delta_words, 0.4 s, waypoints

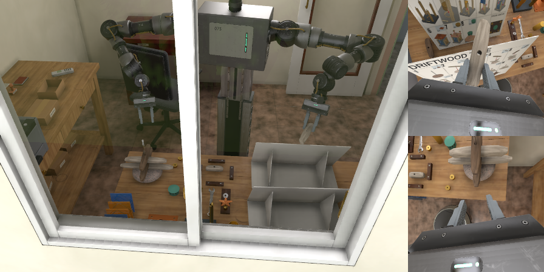R -309 1128 1490, 10 84 -54, -98 0 -18, 46. L 461 1001 1260, -26 86 -45, -87 0 50, 30. Base. Camera 1323, -1 64 77, 100 1 0

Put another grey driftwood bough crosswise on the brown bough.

R right 0 L left 147 up 2 near 40 cw 15 close 30 B502500499
